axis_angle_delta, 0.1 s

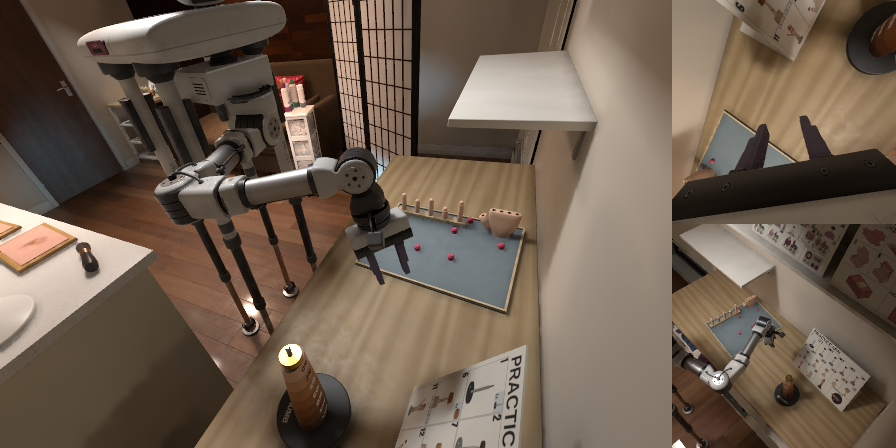R 776 -148 223, 27 2 -96, -58 -79 -18, 44. Base. Camera 1012 -512 680, -57 56 -60, 76 63 -14

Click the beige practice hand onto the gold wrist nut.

position: 0.4 2.1 -0.7; rotation: -0.25 -0.11 0.96 10.4
base: 0.0 0.0 0.0
